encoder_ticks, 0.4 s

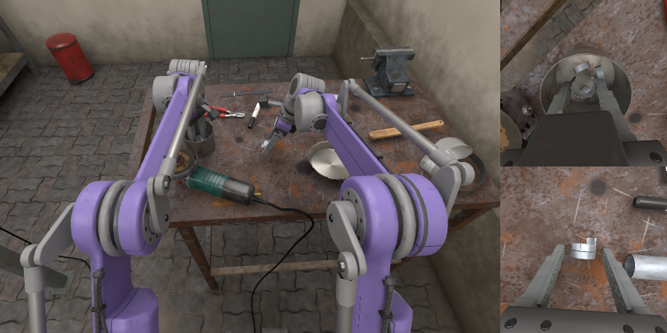R joints 0 31 101 20 76 106, 589 -103 32, 12 32 -94, 94 -35 0, 54. L joints -6 40 90 -3 81 61, 616 120 41, 2 3 -100, 82 -58 0, 36. Torso joints 279. Camera 32 -5 665, 59 -4 -80, -7 -100 0
2052,2402,3199,2270,2907,3254,54,1984,2503,3072,2019,2967,2740,36,279

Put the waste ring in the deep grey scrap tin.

2048,2411,3214,2269,2906,3258,54,1984,2511,3096,2020,2969,2740,0,279
